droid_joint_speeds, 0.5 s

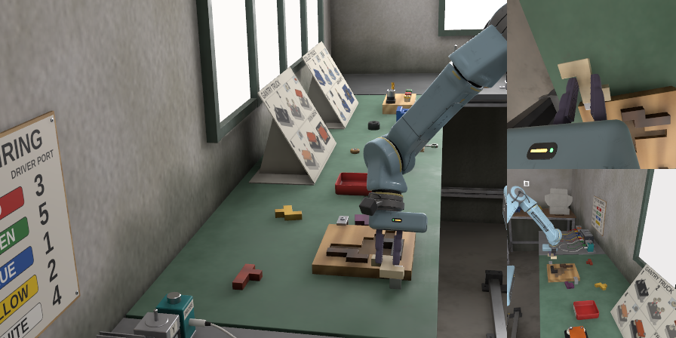R joints -69 51 -45 115 77 61 38, 437 365 74, 3 46 -89, 100 -6 0, 20. Torso joints 529. Base. Camera 344 1582 638, 25 -92 -30, -97 -25 -5

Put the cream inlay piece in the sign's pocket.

[-0.23, 0.02, -0.31, 0.39, 0.67, -0.33, 0.75, 1.00, -0.003, 0.000, 0.000, 0.000]
